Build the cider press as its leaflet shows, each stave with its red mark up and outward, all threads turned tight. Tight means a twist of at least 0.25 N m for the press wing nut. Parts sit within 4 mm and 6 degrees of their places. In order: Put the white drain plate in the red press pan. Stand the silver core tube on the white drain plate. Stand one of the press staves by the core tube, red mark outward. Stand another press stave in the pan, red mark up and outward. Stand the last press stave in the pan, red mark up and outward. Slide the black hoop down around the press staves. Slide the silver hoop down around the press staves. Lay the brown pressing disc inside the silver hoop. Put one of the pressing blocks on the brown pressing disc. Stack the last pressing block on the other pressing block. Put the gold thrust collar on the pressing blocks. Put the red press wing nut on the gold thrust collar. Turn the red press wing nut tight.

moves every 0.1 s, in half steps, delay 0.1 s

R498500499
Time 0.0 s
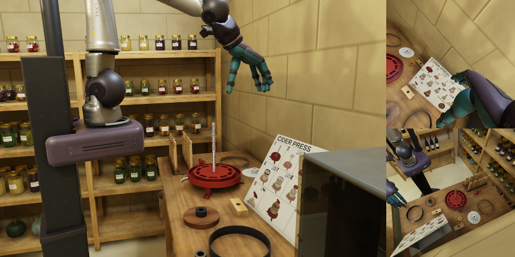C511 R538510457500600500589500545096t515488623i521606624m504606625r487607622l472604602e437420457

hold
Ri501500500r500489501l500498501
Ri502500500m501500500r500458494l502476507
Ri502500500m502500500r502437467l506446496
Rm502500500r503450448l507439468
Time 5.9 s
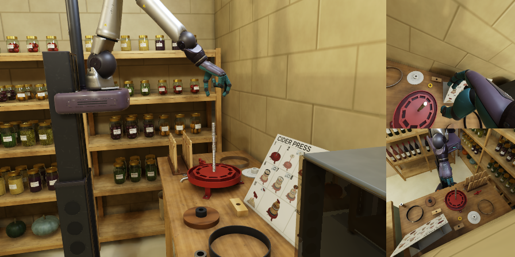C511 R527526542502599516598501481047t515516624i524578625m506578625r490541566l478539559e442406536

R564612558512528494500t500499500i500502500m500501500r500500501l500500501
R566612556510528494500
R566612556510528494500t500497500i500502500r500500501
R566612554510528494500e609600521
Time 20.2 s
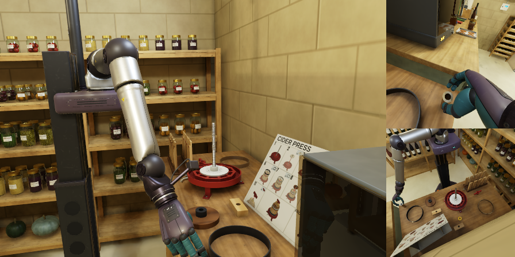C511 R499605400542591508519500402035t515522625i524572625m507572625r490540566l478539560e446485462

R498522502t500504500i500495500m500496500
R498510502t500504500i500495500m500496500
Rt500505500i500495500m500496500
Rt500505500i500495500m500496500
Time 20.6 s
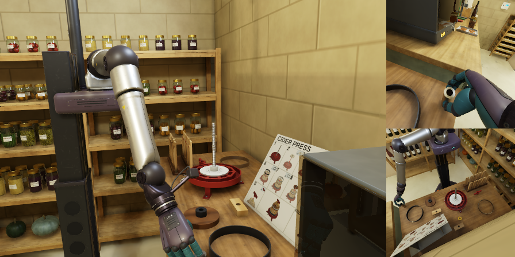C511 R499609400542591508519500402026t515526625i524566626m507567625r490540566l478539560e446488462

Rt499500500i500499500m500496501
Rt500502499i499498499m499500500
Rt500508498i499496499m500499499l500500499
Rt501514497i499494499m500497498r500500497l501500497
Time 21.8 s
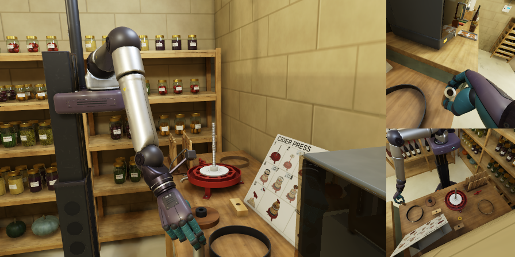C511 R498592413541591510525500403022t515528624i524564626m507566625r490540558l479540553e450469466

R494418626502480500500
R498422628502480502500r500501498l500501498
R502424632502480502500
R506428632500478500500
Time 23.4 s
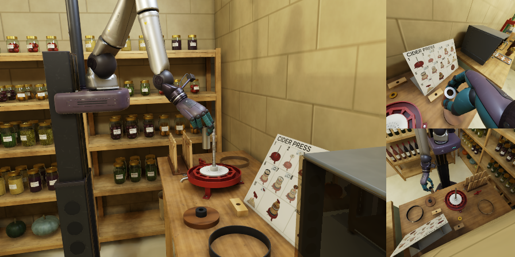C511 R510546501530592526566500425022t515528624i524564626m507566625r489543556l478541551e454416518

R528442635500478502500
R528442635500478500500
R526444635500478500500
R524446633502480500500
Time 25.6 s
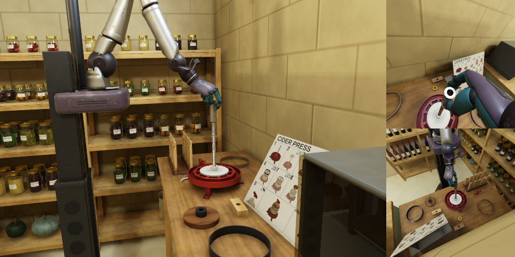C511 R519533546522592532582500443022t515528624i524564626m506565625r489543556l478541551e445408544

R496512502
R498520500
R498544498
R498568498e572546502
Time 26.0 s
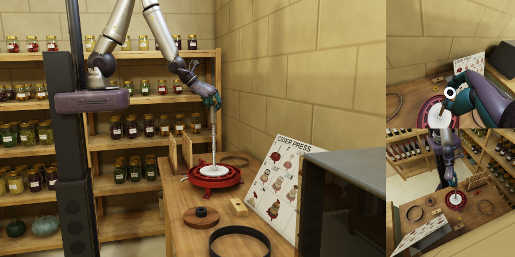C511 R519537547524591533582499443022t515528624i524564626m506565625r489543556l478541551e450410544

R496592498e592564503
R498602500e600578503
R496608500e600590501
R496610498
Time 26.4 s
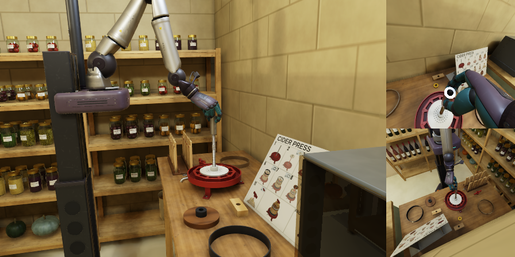C511 R520552547523591533583499444022t515528624i524564626m506565625r489543556l478541551e466422544

R496610498
R498608498
R496604498
R496594498
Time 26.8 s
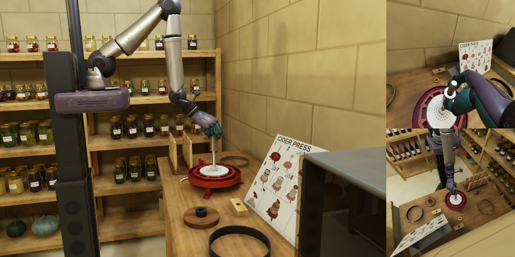C511 R520571547523591533583499444022t515528624i524564626m506565625r489543556l478541551e481440544

R496574498
R498550500
R498526500
hold
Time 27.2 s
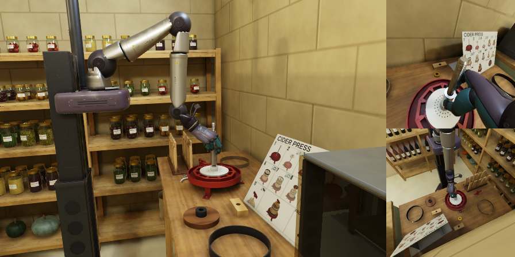C511 R519584547524591533582499443022t515528624i524564626m506565625r489543556l478541551e487451543

R498500498
hold
hold
Rt501507499i499497499m500497499
Rt499500500i500499500m500499500
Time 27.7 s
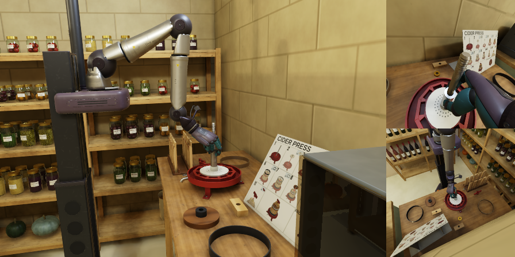C511 R519584547524591533582499443022t515527624i524564626m506565625r489543556l478541551e487452543

Rt500498500i500502500m500502500
Rt500496500i500504500m500504500
Rt500491500i500512500m500511500r500499502l500499501
Rm500509501r501497503l501497503
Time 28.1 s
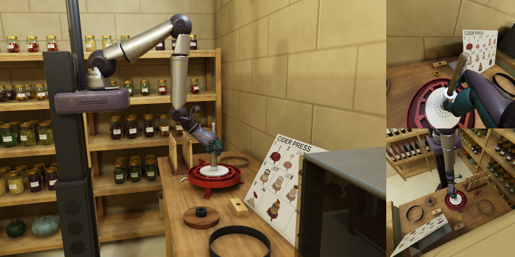C511 R519585547523591533582499443029t515524624i524567626m506568625r489543556l478541551e487452543

Rt500496500i500507500r500499505l501498505
Rm500501500r500499503
Rr500501505
Rr500499505l500500502
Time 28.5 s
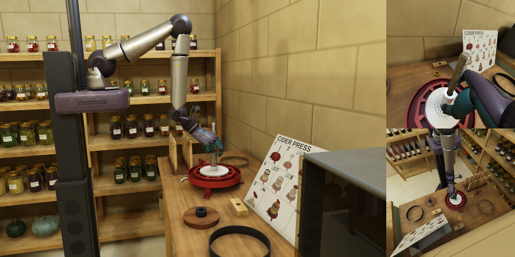C511 R519585547524591533582499443043t515518625i524576626m506575625r490541561l479539556e487452543

R498484500
R498456500r500500502l500500502
R498420500t500505500i500494500m500495500r500500501l501500503
R498388500
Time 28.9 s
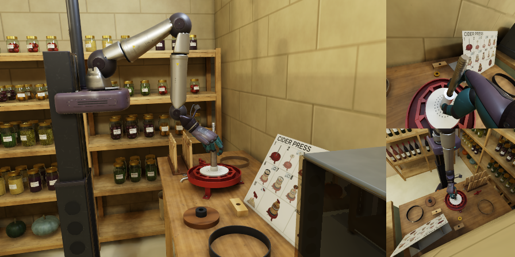C511 R519580547523591533582499443042t515518625i524576626m506575625r490541565l478539558e484445543

R498368498t500505500i500494500m500495500
R498358498t500505500i500495500m500495500
R490366512500498500500t500502500i500498500m500499500
R477384537500494500500t501507498i499495499m500497499r500500499l500500498
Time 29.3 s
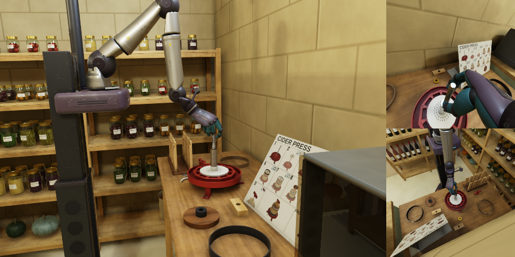C511 R519558547524591533582499443028t515525625i524568626m506568625r490540566l479539560e467423544

R460422569500486500500t500502500i500498500m500499500r500500501l500500499
R445468596500476500500t500505499i499496499m500496499r500500499l500500499
R435510614500466502500t500504499r500500497l500501498
R435534618500458500500t500498500i500502500m500499500r500500501l500500501
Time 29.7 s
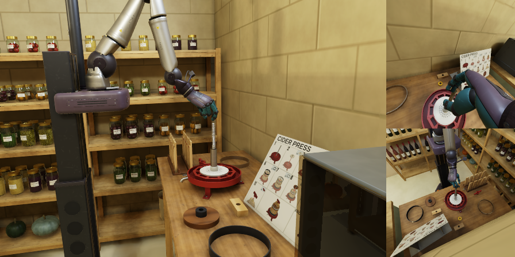C511 R511546562519591535589499454019t515530623i523563625m506566624r490540565l479539558e457415550

R437548614502450500500m500501501r500500501
R439560610502442500500r500500502e555552528
R441570604502436502500e567566526
R445582598502432502500e575582524
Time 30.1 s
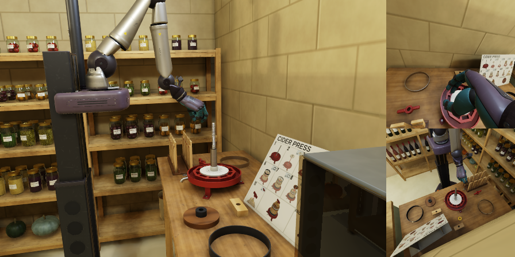C511 R500556582507592540599499485025t515527624i524566625m506566625r490540566l478539560e465423556

R454592583502438502500e579594520
R466600561502452500500e578606518
R479590537502468500500
R487570518
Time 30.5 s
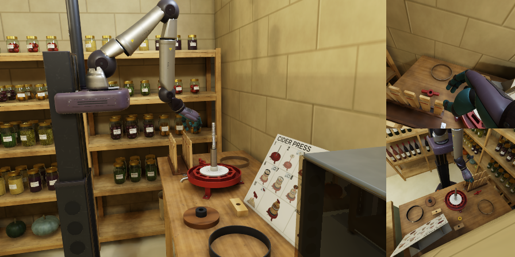C511 R494571594494591540599500514025t515527624i524567625m506567625r490540566l478539560e478440559

R494542504
hold
hold
R500500498
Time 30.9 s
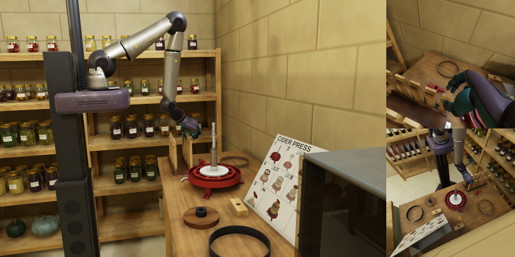C511 R492578595492591540598500519025t515527624i524567625m506567625r490540566l478539560e481446560

hold
hold
R500518498
R500536498t500504500i500496500m500496500
R500552496
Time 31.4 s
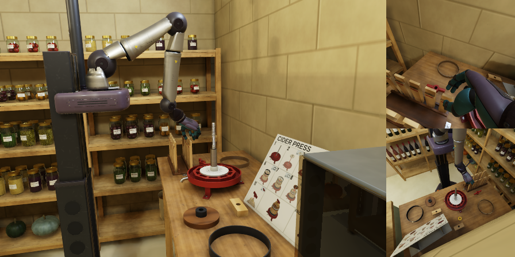C511 R493581595492591540598500519024t515527624i524566625m506566625r490540566l478539560e483449561

R498556498t500501500i500499500m500499500
R498550498t500502500i500499500m500499500r500500498l501500499
R496538498t500501500i500499500m500499500r500500499l501500500
R498520498r500500499l500500499
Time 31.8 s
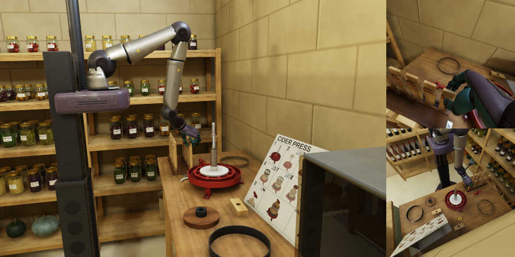C511 R493590595492591540598500519018t515530624i524563625m506563625r490540565l479539559e486458562

Rt500503500i500495500m500495500r500500501l500500501
R500500498t500504500i500495500m500495500
Ri500495500m500495500
Rt500499500i500494500m500499500
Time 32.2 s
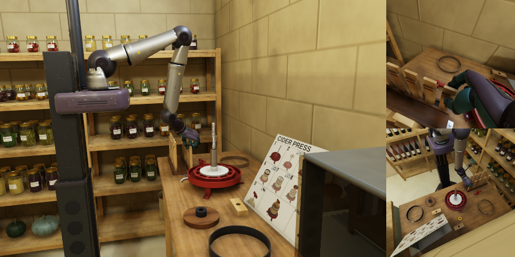C511 R493591595492591540598500519012t515532624i524559626m506559626r490540566l479539560e487460562

Rt500502499i500499499m500498499r500500499l500500499
Rt500503499m500499499r500500498l500500498
R498496498m500499499r500500497
R498474498l500501498
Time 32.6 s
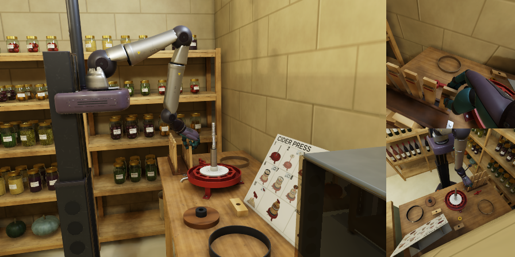C511 R493591595492591540598500519012t515532624i524559625m506558625r490540564l478539558e487460562

R498450498
R498428498
R498422496500504500500
R502430492500520500500
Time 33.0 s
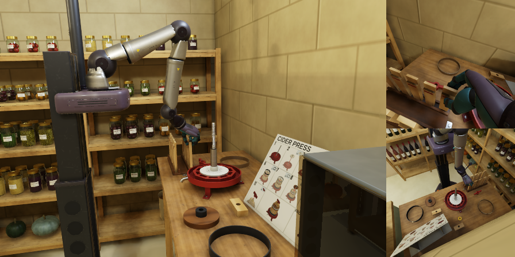C511 R493583595492591540598500519012t515532624i524559625m506558625r490540563l478540557e483449560

R506446486500540500500
R511464482500558500500
R515476480500566500500
R515484478498570500500
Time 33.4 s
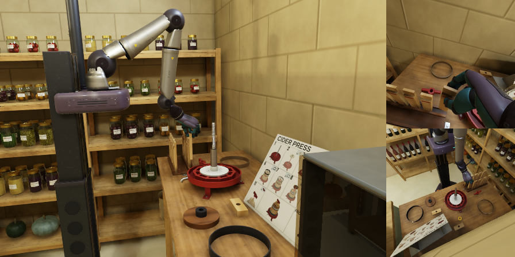C511 R495574593502591541600500494012t515532624i524559625m506559625r490540563l478540557e477441565

R517486478498572500500
R515488478498572500500
R515490478500572500500
R517490478500572500500
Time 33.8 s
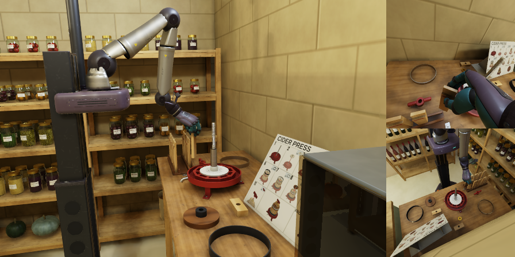C511 R498571590519591536588500453012t515532624i524559625m506559625r490540563l478540557e472439573

R519490479500572500500
R519492479498572500500
R519492479498572500500
R521492477498572500500
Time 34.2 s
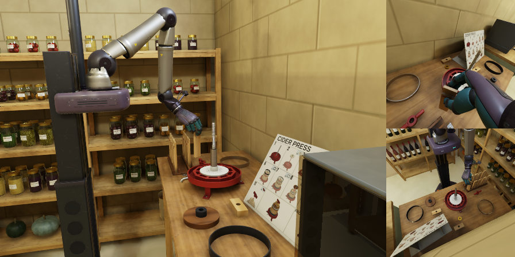C511 R502570586532591525560500420012t515532624i524559625m506559625r490540563l478540557e469438577

R523492477500572500500
R523492475500572500500
R525492475500572500500
R527492475500572500500
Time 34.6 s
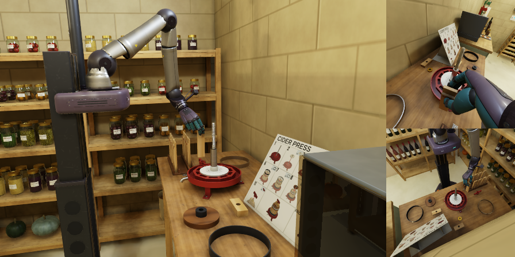C511 R508568581540591506516500401012t515532624i524559625m506558625r490540563l478540557e472440576

R527494475500572500500
R529494471500572500500
R531494469500570500500
R533492467500570500500
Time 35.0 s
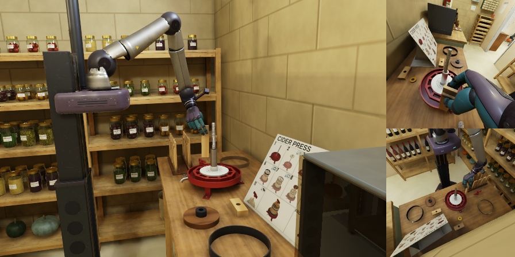C511 R513567575539591488472500404012t515532624i524559625m506558625r490540563l478540557e477445572

R535492467500570500500
R539492465500570500500
R541494461502570500500
R545494457502572500500
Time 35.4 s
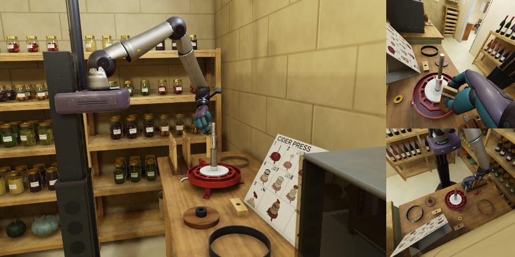C511 R518566570532591475439499421012t515532624i524559625m506558625r490540563l478540557e483452566

R549496453502572500500
R558498446500570500500
R564500438500568500500
R570510432500562500500
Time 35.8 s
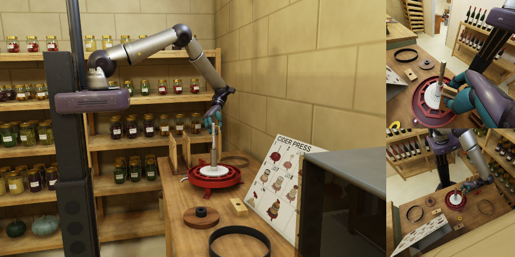C511 R529566560516591463409500458012t515532624i524559625m506558625r490540563l478540557e489462558

R568520432500552500500e531608451
R547532449500532500500
R523534471
R504522490500504498500
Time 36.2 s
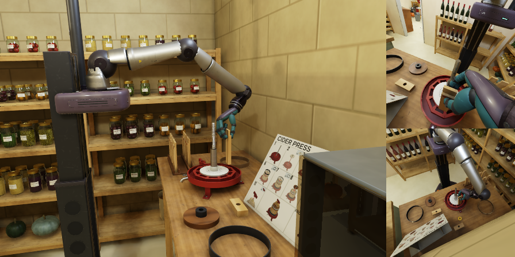C511 R538570551507592460402499481012t515532624i524559625m506558625r490540563l478540557e493478552

hold
R498500500
R498500500
hold
